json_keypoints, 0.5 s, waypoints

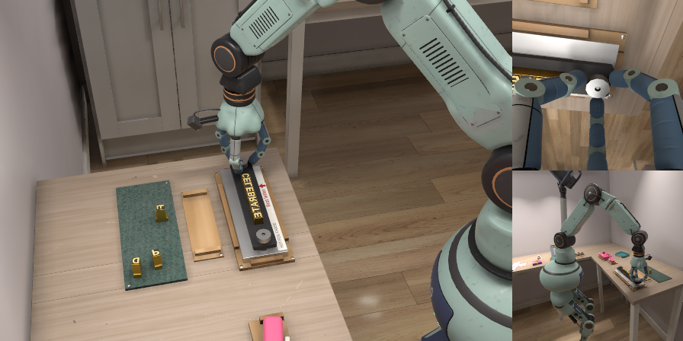R 428 -256 59, 0 0 -100, -12 -99 0, 31, tips 0 -23 146, 20 12 146, -21 11 147. Base. Camera 320 775 922, 6 -76 -65, -100 -7 0
{"arm": {"points": [428.3, -256.8, 178.7, 431.2, -231.1, 58.8, 425.0, -281.6, 58.6], "thumb": [0.0, -23.1, 146.2], "index": [20.2, 11.6, 146.0], "middle": [-21.1, 11.2, 146.7]}, "base": [0.0, 0.0, 0.000]}

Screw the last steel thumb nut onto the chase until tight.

{"arm": {"points": [428.0, -257.5, 178.7, 406.5, -242.0, 58.8, 449.5, -271.6, 58.7], "thumb": [0.0, -24.2, 146.2], "index": [20.8, 12.2, 147.0], "middle": [-20.8, 11.8, 146.7]}, "base": [0.0, 0.1, 0.000]}
